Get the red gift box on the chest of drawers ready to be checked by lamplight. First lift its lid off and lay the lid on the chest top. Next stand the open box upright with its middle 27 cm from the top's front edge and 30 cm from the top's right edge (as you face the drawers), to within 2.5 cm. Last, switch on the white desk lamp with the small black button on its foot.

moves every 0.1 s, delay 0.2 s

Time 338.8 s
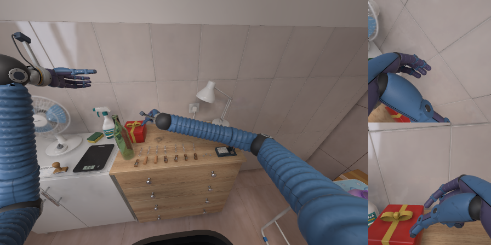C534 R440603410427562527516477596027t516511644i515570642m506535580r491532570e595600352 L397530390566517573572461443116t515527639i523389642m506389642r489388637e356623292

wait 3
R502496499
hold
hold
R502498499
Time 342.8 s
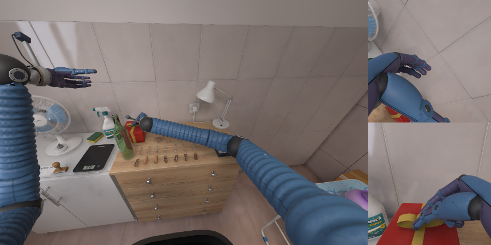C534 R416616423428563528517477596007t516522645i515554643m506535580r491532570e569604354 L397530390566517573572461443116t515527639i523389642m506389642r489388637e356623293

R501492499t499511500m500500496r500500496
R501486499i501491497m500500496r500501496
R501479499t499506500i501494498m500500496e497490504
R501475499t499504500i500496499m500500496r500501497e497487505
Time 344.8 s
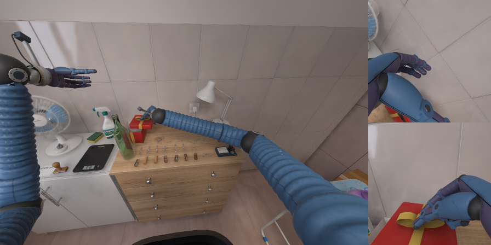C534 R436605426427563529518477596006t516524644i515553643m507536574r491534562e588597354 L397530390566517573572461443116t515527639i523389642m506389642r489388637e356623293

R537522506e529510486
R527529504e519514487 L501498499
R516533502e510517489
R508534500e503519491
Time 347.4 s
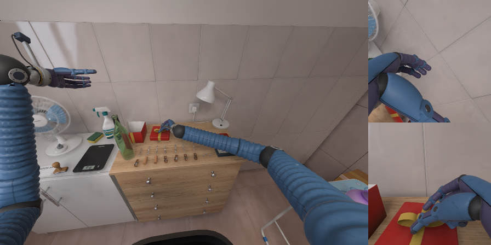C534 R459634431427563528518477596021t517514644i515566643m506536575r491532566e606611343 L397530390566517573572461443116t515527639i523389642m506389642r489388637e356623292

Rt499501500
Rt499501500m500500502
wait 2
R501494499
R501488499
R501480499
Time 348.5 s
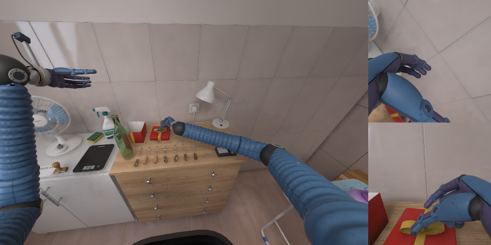C534 R459627430427563528518477596024t516513644i515569642m506536578r491531570e607607344 L397530390566517573572461443116t515527639i523389642m506389642r489388637e356623292

R501472500
R501481499
R501490499e499493503
hold
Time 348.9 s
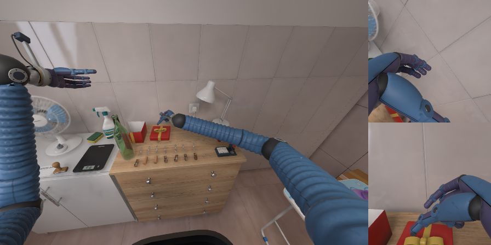C534 R459615431427563528518477596024t516513644i515569642m506536578r491531570e608601347 L397530390566517573572461443116t515527639i523389642m506389642r489388637e356623292

hold
hold
hold
hold
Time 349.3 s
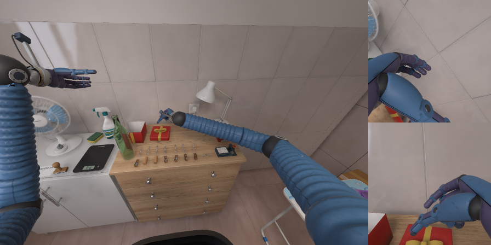C534 R459612431427563528518477596024t516513644i515569642m506536578r491531570e608599348 L397530390566517573572461443116t515527639i523389642m506389642r489388637e356623292

Rt499496500i500506501m500500506r500500502
Rt499483500i502520503m499502525r499500516
Rt499476499i505532502m498532554r498514546
Rt500472496i507532498m500558553r498551561
Rt500475494i506520497m501559532r499576545
Ri503509498m501535508r501553517
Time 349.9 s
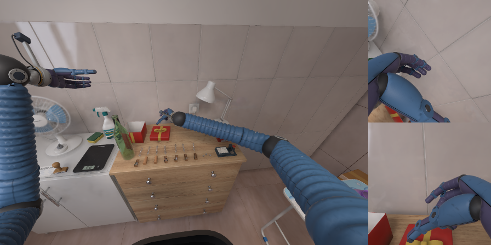C534 R459612431427563528518477596053t515498645i517590645m505541610r490532593e608599348 L397530390566517573572461443116t515527639i523389642m506389642r489388637e356623292

Rm501522501r501522500
Rr500512499
hold
R496497499500499499500t500504501i500496500m500493500r500495499
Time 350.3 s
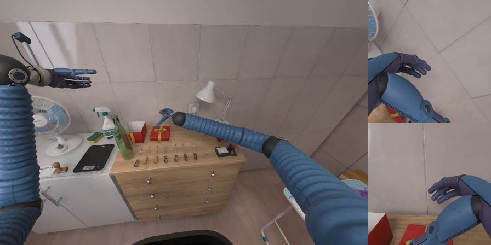C534 R459612431427563528518477596116t515474639i523611642m506604642r490602638e608599348 L397530390566517573572461443116t515527639i523389642m506389642r489388637e356623292

R485494500500499497500t500507502i500493500m500488500r500489499
R471491500501499495500t500509502i500491500m500488500r500490500
R459488501501498493500t500510501i500490500m500491500r500493500e459485519
R452486502501497492500t500508503i500490500m500491500r500492500e452478521
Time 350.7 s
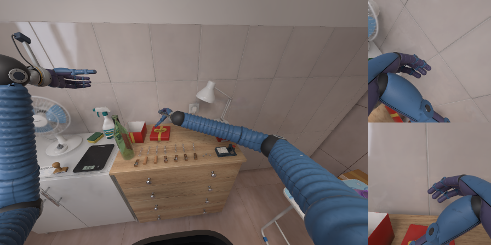C534 R456612431428564528516477596112t515478640i523606642m506603642r490602637e605598349 L397530390566517573572461443116t515527639i523389642m506389642r489388637e356623292

R450485502501497491500t500510500i500490500m500490500r500490500e449477519
R454486501501498492500t500511500i500490500m500489500r500490500e451480515
R461487500501498493500t500510500i500489500m500489500r500489500e456482512
R470490500501498494500i500489500m500490500r500490500e464486508
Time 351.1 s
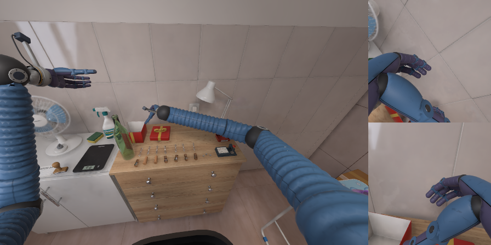C534 R440608432434570526511474596091t515487643i523595642m506592642r490593637e587590357 L397530390566517573572460443116t515527639i523389642m506389642r489388637e356623292

R478492500501499496500t500505498i500490500m500490500r500490500e472490505
R487494500501500498500t500505499i500490500m500490500r500490500
R495496499t500505500i500490500m500494500r500489500 L502498499
Rt500507501i500494500m500495500r500495500
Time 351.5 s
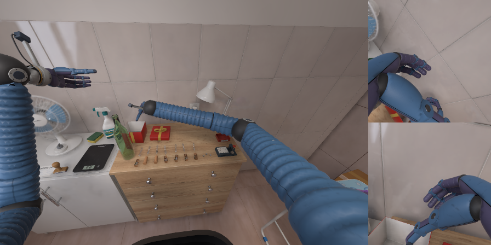C534 R423604432441577525505472596064t515498643i523579642m506576642r490578637e572583361 L397530390566517573572461443116t515527639i523389642m506389642r489388637e356623293

Rt500509501i500495500m500496500r500496500
Rt500510501i500496500
Rt500510500
Rt500502500i500497499m500498499 L501498499
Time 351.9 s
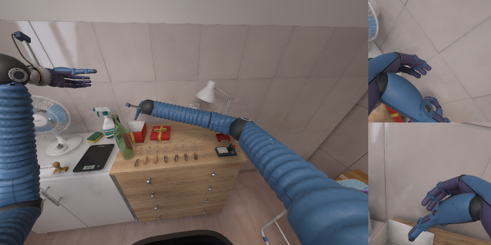C534 R422603432441577525505472596047t515506644i523569642m506568642r490568637e571582361 L398530390566517573572461443116t515527639i523389642m506389642r489388637e356623293

R501498500t499500500i500499500m500499500
R495505502t499502500
R487513506500501500500t500505500
R481523509500503500500t500501500i500501500m500501500e471512497
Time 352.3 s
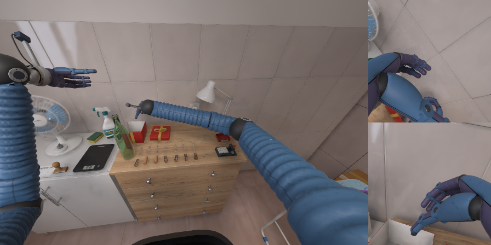C534 R422603433441577525505472596037t515513644i523565642m506565642r490566637e571582361 L397530390566517573572461443116t515527639i523389642m506389642r489388637e356623293

R479529510500503500500t500501500e468514496
R484532506501502500500e475517495
R493531503501502500500e484519494
R499523501e490515495
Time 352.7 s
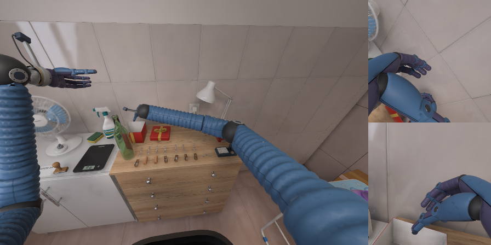C534 R414613437442577527507472596035t515516644i523566642m506566642r490566637e561587360 L397530390566517573572461443116t515527639i523389642m506389642r489388637e356623292

R501516500
R501508499
hold
hold
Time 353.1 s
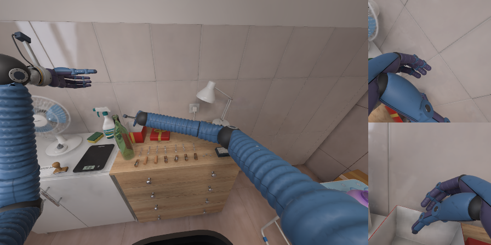C534 R412625438443577528509472596034t515517644i523566642m506566642r490566637e558593358 L398530390566517573572461443116t515527639i523389642m506389642r489388637e357623292

hold
Rt500501500i500499500m500499500r500499500
Rt500505500i500496500m500495500r500495500
Rt500505500i500496500
Rt500505500i500495500m500495500r500495500
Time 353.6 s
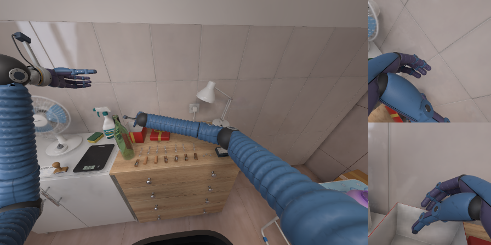C534 R412626438443577528509472595034t515517644i523566642m506566642r490566637e558593358 L397530390566517573572461443116t515527639i523389642m506389642r489388637e357623292

Rt500505500i500496500m500495500r500495500
Rt500505500i500495500m500495500r500495500
Rt500505500i500495500m500495500r500495500
Rt500504500i500495500m500495500r500495500
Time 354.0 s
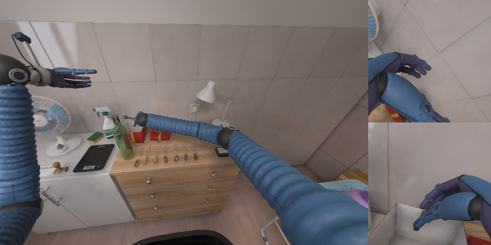C534 R412626438443577528509472595021t515524644i523560642m506559642r490559637e557593358 L397530390566517573572461443116t515527639i523389642m506389642r489388637e356623292

Rt500504499i500495500m500495500r500495500
Rt500504499i500495500m500495500r500495500
Rt500504499i500495500m500495500r500495500
Rt500505499i500495500m500495500r500495500
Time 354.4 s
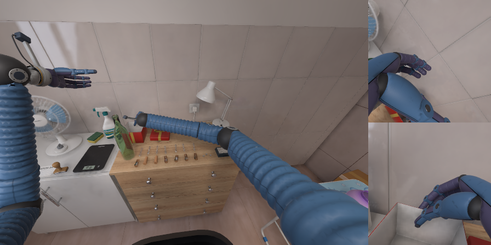C534 R412626438443577528509472595010t515529644i523555642m506554642r490554637e558593358 L397530390566517573572461443116t515527639i523389642m506389642r489388637e356623292

Rt500502500i500499499m500499499r500499500
Rt500509500i499497498m500498498r500498499
Rt501515499i498494497m500497498r500497498
Rt501517498i498492496m500496497
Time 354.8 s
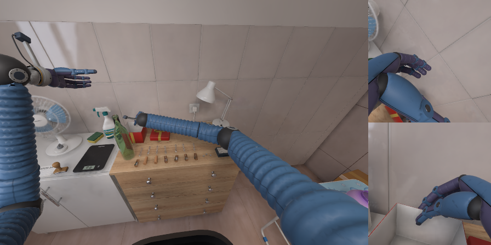C534 R412625438443577528509472595002t515533644i523550642m506549642r490549638e558593358 L397530390566517573572461443116t515527639i523389642m506389642r489388637e356623292

Rm499495497
R501490499i498491496
R501480499m500495498
R502469499e498485505
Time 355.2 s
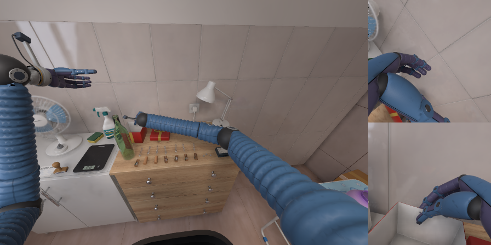C534 R412625438443577528509472595000t515535644i523550642m506549642r490549638e558593358 L397530390566517573572461443116t515527639i523389642m506389642r489388637e356623292

R502463499e499480506
R502464499e498482505
R501471499e496486503
R501483499
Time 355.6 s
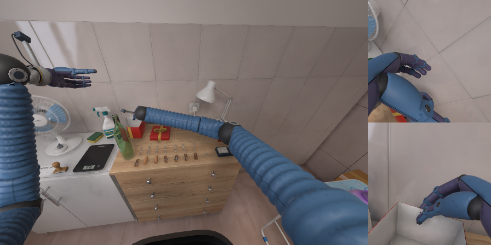C534 R412613438443577528509471595000t515535644i522550642m506549642r490549638e558588360 L398530390566517573572461443116t515527639i523389642m506389642r489388637e356623293

hold
hold
hold
R513497500
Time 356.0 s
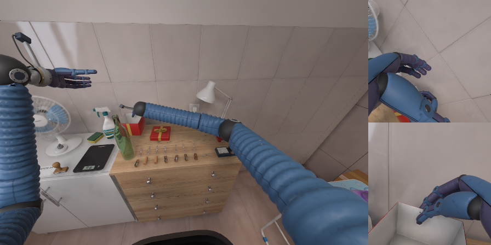C534 R412608438443577528509472595000t515535644i522550642m506549642r490549638e558584361 L398530390566517573572461443116t515527639i523389642m506389642r489388637e357623292

R526497501500499500500
R539498502499498500500e533501500
R547498502e540499499
R553498503500498501500e546499497 L502498499
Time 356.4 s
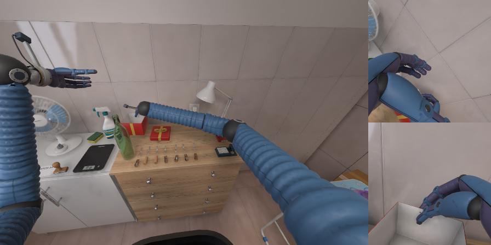C534 R419608438443577528508472596000t515535644i522550642m506549642r490549637e564585361 L398530390566517573572461443116t515527639i523389642m506389642r489388637e357623293

R554498503e548500494
R555499504500498500500e547500492
R555499504499497500500e546498491
R556498503e547497489
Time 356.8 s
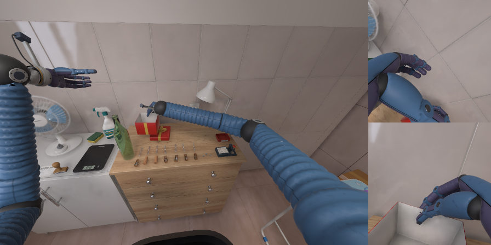C534 R441608440442577527506471596000t515535644i522550642m506549642r490549637e584584359 L397530390566517573572461443116t515527639i523389642m506389642r489388637e356623292

R556499503500498500500e546496487
R556500504500498500500e545496485
R556502504499498500500e542496484
R555506503499498500500e542497482
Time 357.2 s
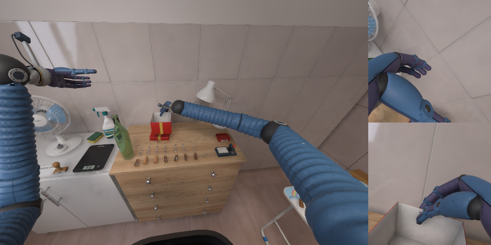C534 R464608441441577525503471596000t515535644i522550642m506549642r490549637e605583354 L397530390566517573572461443116t515527639i523389642m506389642r489388637e356623292

R555507503500498500500e540497481
R554510503i499492497e536498481
R553512503500499500500e535497480
R551513503e532497480
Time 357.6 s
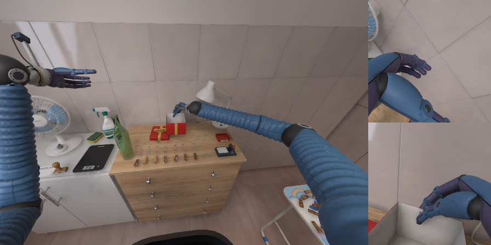C534 R487611443440577523501472596000t515535644i522550642m506549642r490549637e623581346 L397530390566517573572461443116t515527639i523389642m506389642r489388637e356623292

R548514503500499500500e527498482
R536517502
R524521501499499500500
R512520500
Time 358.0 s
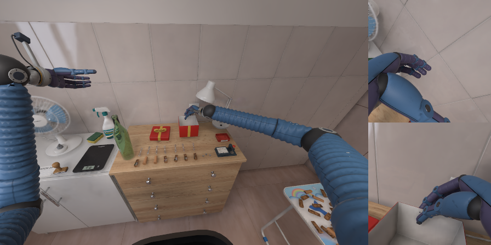C534 R508618444440577523500471596000t515535644i523550642m506549642r490549638e638580337 L397530390566517573572461443116t515527639i523389642m506389642r489388637e355623292

R505514500
R501507498
R500501498
L500498498
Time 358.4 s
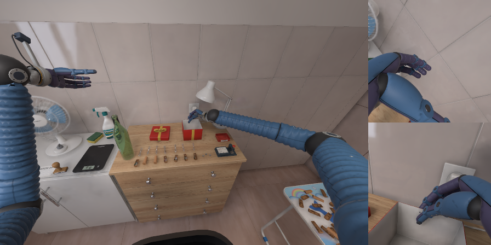C534 R512626445440577522499472596000t515535644i523551642m507549642r490549637e641583334 L397530390566517573572461443116t515527639i523389642m506389642r489388637e355623292

hold
R500500499500500500500t501511499i499494497m499497498r500498499
Rt500504500i500498500m500499500r500499500
Rt500499500i500501500m501500500r500501500
Rm500501500
Rt500499500i500501499r500501500
Rm500501500r500501500
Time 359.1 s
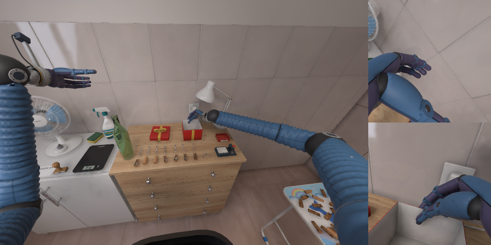C534 R512626445440577522499472596002t516534644i523552643m507551642r489550638e641583334 L397530390566517573572461443116t515527639i523389642m506389642r489388637e355623292

Rt499497501i500503500m500503500r500503500
Rt499491501i499507500m500506500r500507500
Rt499486500i500509500m500509499r500510500
Rt500487500i500510500m500510500r500511500
Rt500490500i500509500m500510500r500511500
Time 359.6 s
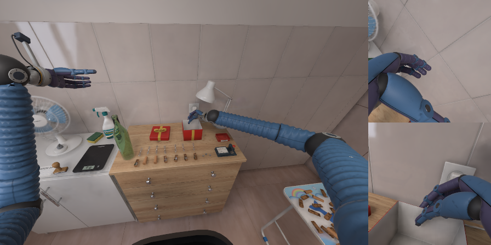C534 R512626445440577522499472596010t515530645i523556642m506554642r489554638e641583334 L397530390566517573572461443116t515527639i523389642m506389642r489388637e355623292

Ri500505500r500507500
hold
R500498500
hold
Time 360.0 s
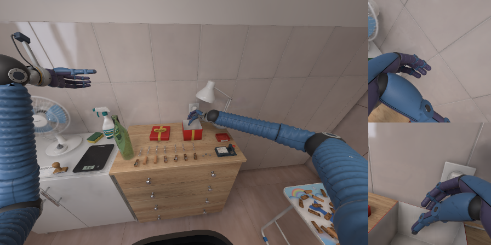C534 R512626445440577522499472596036t515516645i523568642m506567642r489568638e641583334 L397530390566517573572461443116t515527639i523389642m506389642r489388637e355623292

R500498499
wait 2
R500496499
R496487498
R492476496e496489506
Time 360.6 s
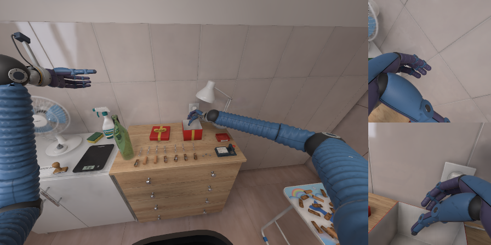C534 R512626445440577522499472596037t514515645i523568642m506567642r489568638e641583334 L397530390566517573572461443116t515527639i523389642m506389642r489388637e355623292

R491469488500501500500e499488504
R492467477500502500500e504492499
R500478462500503500500e513500490
R509489451501505500500e521505481
